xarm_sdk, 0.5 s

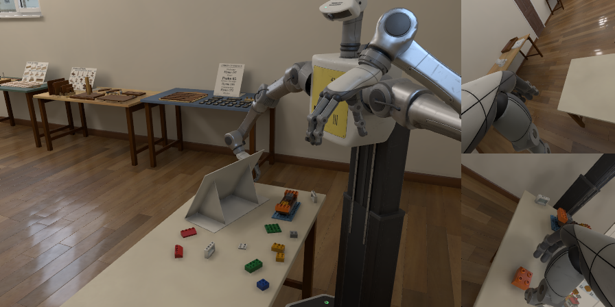R 126 -679 60, 0 0 -100, -50 87 0, 56, tips 13 15 134, 25 87 136, 7 87 135, -11 43 71. L 403 449 667, 0 0 -100, -100 0 0, 104, tips 9 10 133, 25 -112 135, 6 -113 135, -11 -113 131. Base. Camera 885 1118 917, -32 -88 -34, -94 34 -2
right.set_servo_cartesian([125.8, -679.1, 60.1, 179.9, 0.1, -149.9])
right.set_gripper_position(456)
right.move_thumb(12.7, 14.8, 133.7)
right.move_index(25.3, 86.5, 135.5)
right.move_middle(6.7, 86.9, 135.1)
right.move_ring(-10.6, 43.2, 71.1)
left.set_servo_cartesian([402.7, 448.7, 666.6, -179.9, 0.0, -90.0])
left.set_gripper_position(850)
left.move_thumb(8.8, 10.0, 133.1)
left.move_index(24.9, -112.4, 134.9)
left.move_middle(6.5, -112.6, 135.3)
left.move_ring(-11.3, -113.2, 131.3)
base.move(0.0, 0.0, 0.0)

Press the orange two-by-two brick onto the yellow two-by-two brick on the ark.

right.set_servo_cartesian([130.0, -677.2, 50.4, 180.0, 0.1, -146.5])
right.move_thumb(12.2, 15.0, 133.7)
right.move_index(25.3, 86.6, 135.5)
left.set_servo_cartesian([402.5, 448.6, 666.7, -179.8, -0.1, -90.0])
base.move(0.2, -0.2, 0.0)
